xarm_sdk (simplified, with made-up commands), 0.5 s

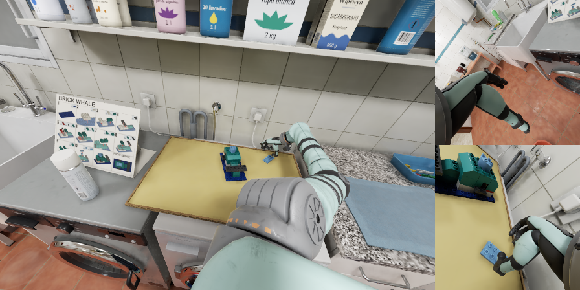R 54 -780 904, 1 1 -100, 91 -41 0, 26, tips 13 12 91, 13 66 92, 5 36 63. L 540 148 1095, 0 0 -100, -100 0 0, 81, tips 13 10 103, 18 -89 104, 3 -90 105. Base. Head -66 36. Camera 68 -82 1431, 28 -74 -61, -91 -41 7
right.set_servo_cartesian([54.1, -779.7, 904.2, 179.8, -0.5, 65.7])
right.set_gripper_position(276)
right.move_thumb(12.7, 12.2, 90.7)
right.move_index(13.1, 65.6, 91.7)
right.move_middle(5.0, 36.4, 62.6)
left.set_servo_cartesian([540.5, 147.9, 1094.9, 179.9, 0.0, -90.0])
left.set_gripper_position(850)
left.move_thumb(12.7, 10.3, 103.3)
left.move_index(17.8, -89.0, 104.3)
left.move_middle(3.4, -89.5, 105.3)
base.move(0.0, 0.0, 0.0)
head.move(-65.9, 36.1)

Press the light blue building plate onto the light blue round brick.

right.set_servo_cartesian([40.0, -788.5, 878.4, 180.2, -0.2, 67.2])
right.set_gripper_position(277)
right.move_thumb(12.8, 12.6, 90.8)
right.move_index(12.8, 65.4, 91.6)
right.move_middle(4.9, 36.6, 62.8)
left.set_servo_cartesian([540.6, 148.1, 1094.7, 179.9, 0.0, -90.0])
